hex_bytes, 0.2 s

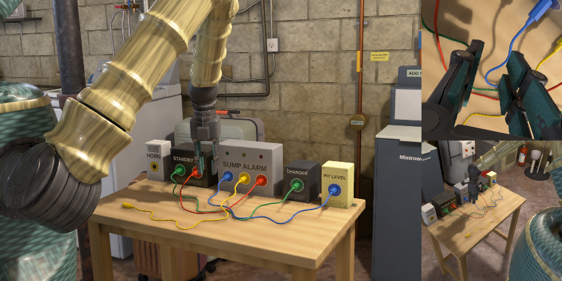R -26 396 1414, 1 100 7, 99 0 -16, 30. Camera 507, -1 22 98, 100 5 0

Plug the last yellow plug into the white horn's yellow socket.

7435A38208317CE4D4BC4
